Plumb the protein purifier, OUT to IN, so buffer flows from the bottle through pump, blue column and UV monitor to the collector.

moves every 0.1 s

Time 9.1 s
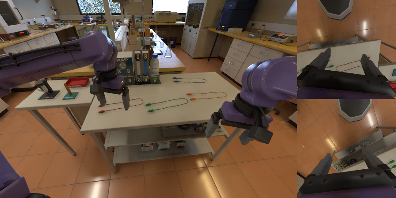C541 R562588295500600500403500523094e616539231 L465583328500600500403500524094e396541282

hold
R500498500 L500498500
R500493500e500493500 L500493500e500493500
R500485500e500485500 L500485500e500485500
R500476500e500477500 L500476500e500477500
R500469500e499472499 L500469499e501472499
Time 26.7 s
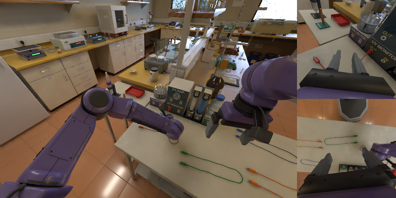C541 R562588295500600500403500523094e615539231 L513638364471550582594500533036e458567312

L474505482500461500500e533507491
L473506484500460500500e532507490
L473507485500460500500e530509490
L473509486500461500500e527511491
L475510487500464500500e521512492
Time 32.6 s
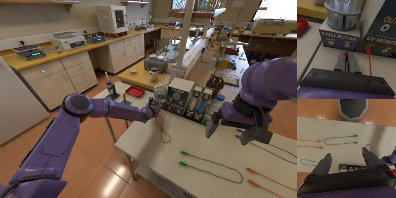C541 R562588295500600500403500523094e616539231 L516651393543550575587500451013e434575315

hold
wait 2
L503500506500501499500
L505501511
L507501513
L506500511
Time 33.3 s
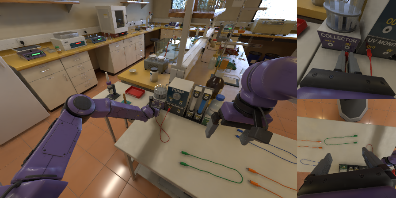C541 R562588295500600500403500523094e616539231 L518651396544550575587499450013e437576316

L505500509
L504500508
L505500508
L505500508
L505499508
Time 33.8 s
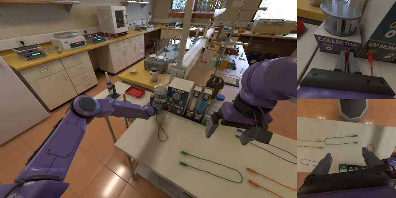C540 R562588295500600500403500523094e616539231 L520651399544550575587499450013e440577316

L505500509
L505500510
L506500511
hold
hold
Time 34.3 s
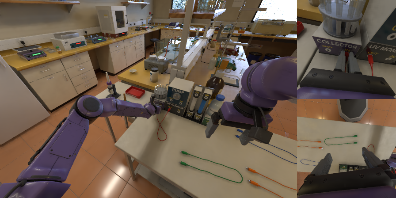C540 R562588295500600500403500523094e616539231 L521651401544551574587499450013e443577317

L501500504
L500500501
L499500499
L499500498
L499500498
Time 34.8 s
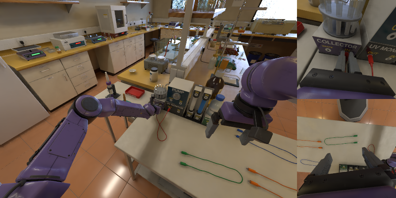C541 R562588295500600500403500523094e615539230 L520651400544550575587499450013e441577316

hold
L498499498
R499500500
hold
hold
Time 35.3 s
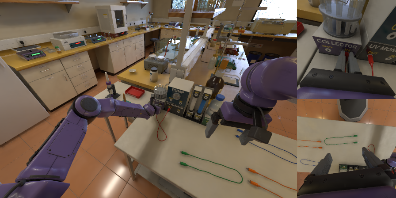C541 R561588295500600500403500523094e615539230 L520651400544550575587499450013e441577316

R498507502499511500493 L498499498500500500515
R497515506497523501483 L497498497500500500523
R496526510493537503500e493497511 L493491490
R497533514490545507489e494500515 L489484482
R497537515487549511500e499506515 L480475475498498501500
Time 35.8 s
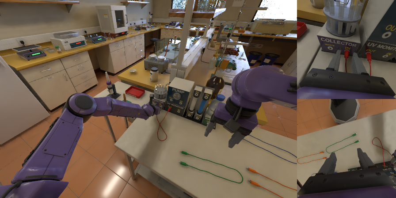C541 R560597298494600493420500561066e613538234 L518648396544549575587499450036e438575315

R498538515487548514489e504511513 L471468473496495503500
R497539513488546517500e511518508 L456467474492491505500
R498539512489544519489e517524502 L442470475488486506500
R497539512491542521500e521529495 L433477479484483507500e481442474
R497539511494538522492e524533490 L430481482483481507500
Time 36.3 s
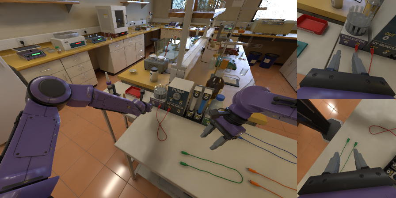C541 R559613304463592490474500596036e617545237 L497636386529562573593499464036e427554309

R497538510496534522500 L432486486482481506500
R497536509499531522500 L434487488482481505500
R497537508501528523500 L435489490482481504500e490471477
R496538509503526524500 L435490491482481503500e482482481
R494542509505523526500 L439492492483482502500e475493485
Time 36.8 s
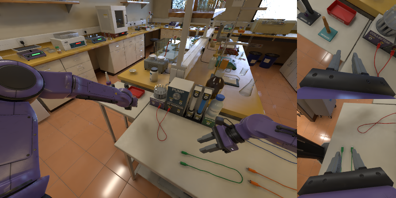C541 R558629308434575510516500599036e627559231 L470631382507580560600499490036e422539299

R493544511506520526500 L447494493485484501500e475499489
R495543509506514523500 L458496494488488501500
R497537509506509519500 L469497496491491501500
R499530506505504513500 L481498498494495501500
R499523504504502508500
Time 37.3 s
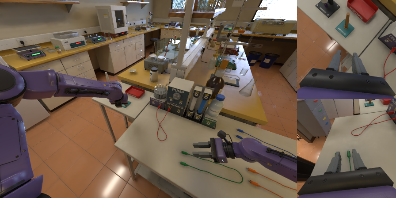C541 R556644311419552526531501595036e631576229 L456630380498588548600500505036e413539295

R500515502
L499500500
R500502500
hold
hold
R493502502
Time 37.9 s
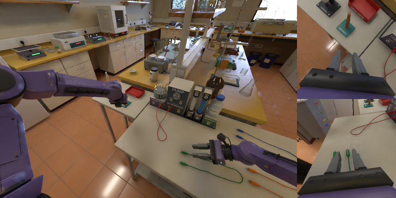C541 R556647312418550528532500595036e631579229 L455630380498588548600500505036e413539295

R486506505
R479513507
R477520508
R482523506
R489521503
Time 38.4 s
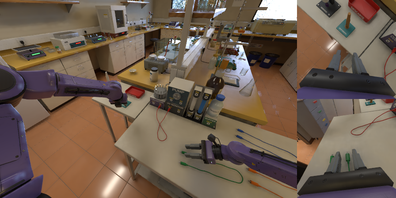C541 R548653314418550527532500595036e629580237 L455630380498588548600500505036e413539295

R496516501500501501500
R499511500
R500507500
hold
R500501500
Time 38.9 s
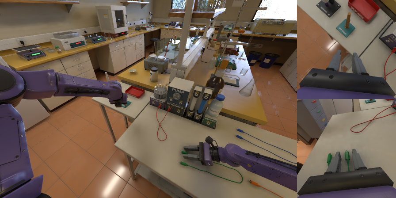C541 R547657315418550528533500595036e628583239 L455630380498588548600500505036e413539295

hold
R500500500501500500464
hold
hold
hold
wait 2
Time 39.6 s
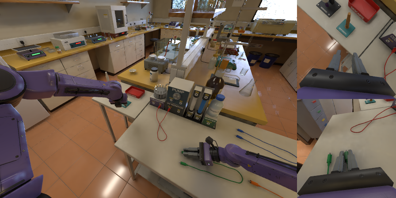C541 R548657315418549529533500595013e628583239 L455630380498588548600500505036e413539295

R501487501499502500500
R503474503499506500500
R508463509500515500500
R513463515500524499500
R517469520500531500500
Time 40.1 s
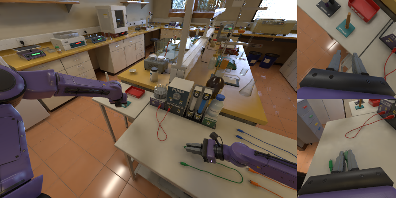C541 R550647318425550543549500587013e630578234 L455630380498588548600500505036e413539295

R518476522500534500500
R518483524500535500500
R517487524500535500500
R518490525500535499500e491474516
R518493525500536499500e487475525
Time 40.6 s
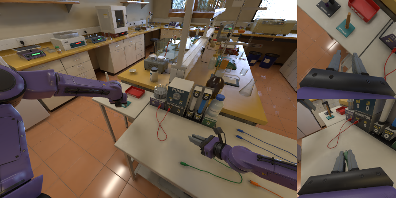C541 R558640328454550573585500553013e629569232 L455630380498588548600500505036e413539295

R518495526500536499500e483476534
R518496526500536499500e479480539
R518498528500535499500e475483544
R518499529500535499500e470485548
R518501531500535500500e464489551
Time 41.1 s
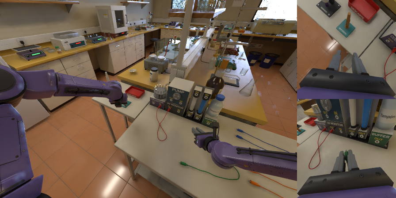C541 R565639339495550586600500506013e621561247 L455630380498588548600500505036e413539295

R518503532500536500500e461492551
R519507535500536500500
R519511536500535499500
R517516535500530500500
R514520531500523500500
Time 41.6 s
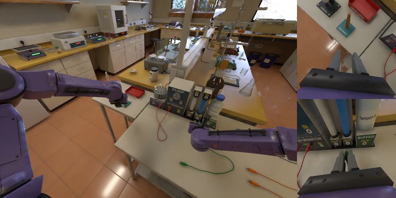C541 R574642353536550579591499459013e605560267 L456630380498588548600500505036e413539295

R511521524500514500500
R508519517500507500500
R504513509
hold
hold
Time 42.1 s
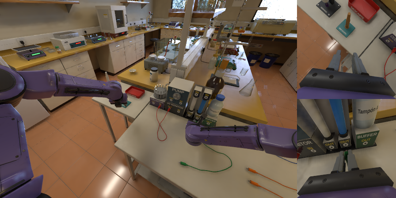C541 R576648359543550575587499451013e599566273 L455630380498588548600500505036e413539295

hold
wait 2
R503500505
R506500510501500500500
R508499513 L500500500
R507500511
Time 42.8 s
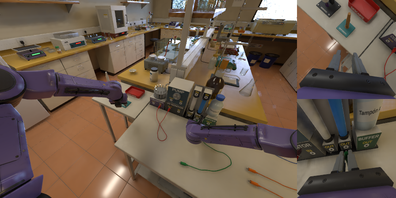C541 R578648362543550575587500451013e599567273 L455630380498588548600500505036e413539295

R506499509
R504500508
R504499508
R504500508
R505500509
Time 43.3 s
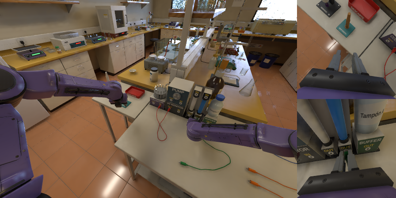C540 R580648365543550575587500451013e599569274 L455630380498588548600500505036e413540295

R505500509
R506500510
R507500512
hold
hold
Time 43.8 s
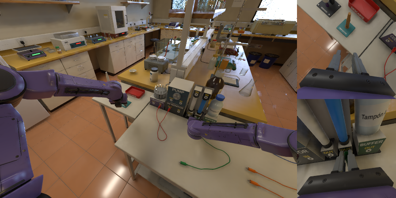C540 R581648367543551575587500451013e600570275 L456629380498588548600500505036e414540296

R502499504
R500499501
R499499499
R498499498501500499500
hold
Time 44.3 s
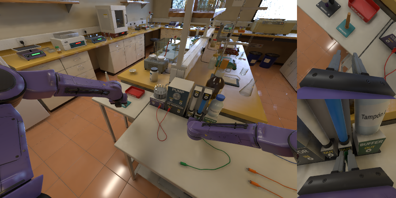C541 R581648366543550575587500450013e599569274 L455630380498588548600500505036e413539295

hold
hold
R498499498500500500515
hold
hold
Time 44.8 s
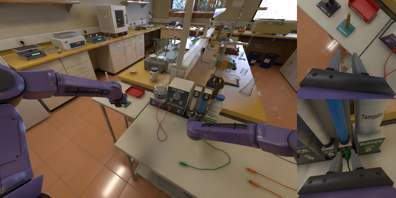C541 R580648366543550575587499450028e599569274 L455630380498588548600500505036e413539295

hold
R500499499500500500508
R495493491
R490484480500499500500
R483476467500495500500
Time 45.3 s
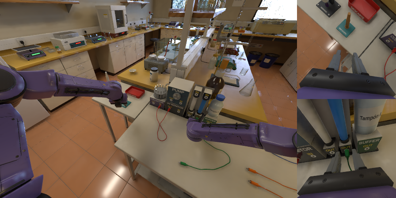C541 R578645362543550576587499451036e599567273 L455630380498588548600500505036e413539295

R480472458500489500500
R480476451500479500500
R480483447500470500500
R480491447500465500500
R480496448500463501500e547501438
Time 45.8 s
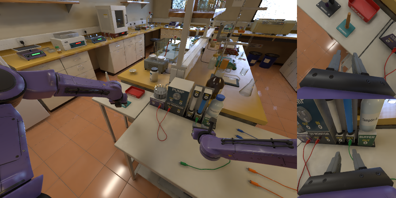C541 R570637342515549586599499483036e613558258 L455630380498588548600500505036e413540295

R481499450500462501500
R482501452499461501500
R482502455499462500500
R483503458500463500500
R483504460500463501500
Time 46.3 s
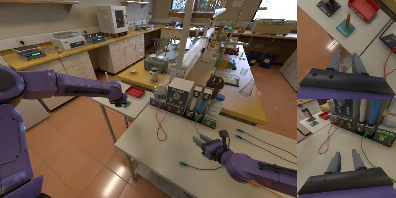C541 R563638324470550581593499535036e628563231 L455630380498588548600500505036e413540295

R483506461500463501500
R483507461500463501500
R484508461500462500500
R484509462499462500500
R484511463499462500500
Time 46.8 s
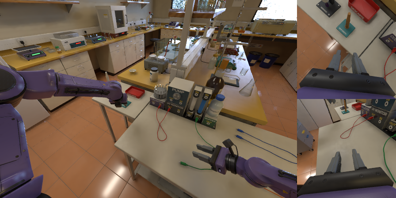C541 R556640308433550555563500578036e631570217 L455630380498588548600500505036e413540295

R485512467499466500500
R488513472499471500500
R491514481500479500500
R494514488500486500500
R497511494
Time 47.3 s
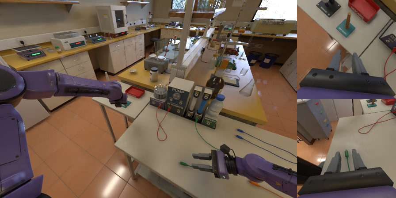C541 R552646299418550529533500594036e632573221 L455630380498588548600500505036e413539295

hold
R500502499
hold
hold
R493502502
R485506504
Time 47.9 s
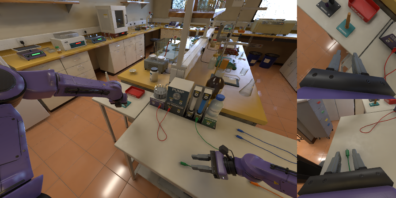C541 R550647299418550528532500595036e631573223 L455630380498588548600500505036e413539295

R478513505
R476520506
R482523505
R489522503500501501500
R496517501
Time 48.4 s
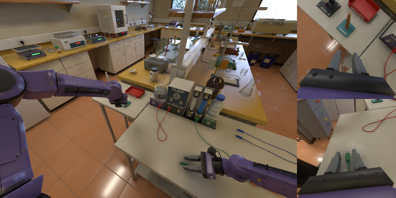C541 R543655301418550528532500595036e630576233 L455630380498588548600500505036e413539295

R499512500
R500506500500500500500
R500503500
hold
hold
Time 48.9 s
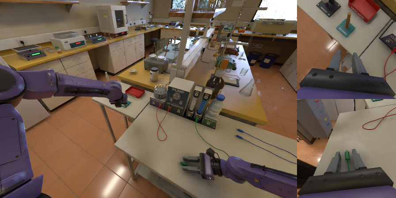C541 R543657301418550528532500595036e630578234 L455630380498588548600500505036e413539295

R500500500500500500464
hold
hold
hold
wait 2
R500486502500502500500
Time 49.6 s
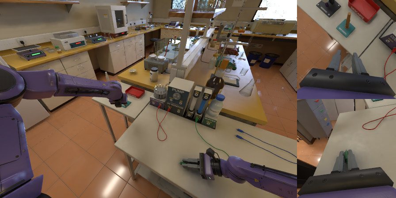C541 R543657301418550528532501595013e630578234 L455630380498588548600500505036e413539295

R500473507500506500500
R501463519500516500500
R501464531500526500500
R502470540500533500500
R502477543500535500500
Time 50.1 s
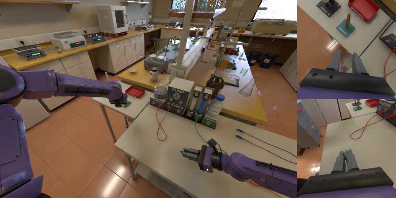C541 R543644311429550550558501581013e630573231 L455630380498588548600500505036e413539295

R503484543500535500500e496504515
R502488543501535499500e493504526
R502491543501534499500
R501493544501534500500
R501495546500535500500
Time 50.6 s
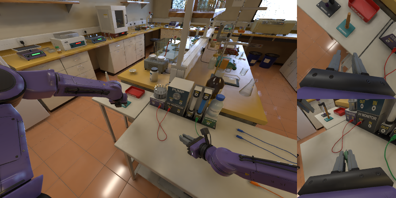C541 R544640329462550577590500544013e627573242 L455629380498588548600500505036e413539295

R500496548500535500500
R500497550500536500500
R500499551501537500500
R500502553501538500500
R501504555501538499500
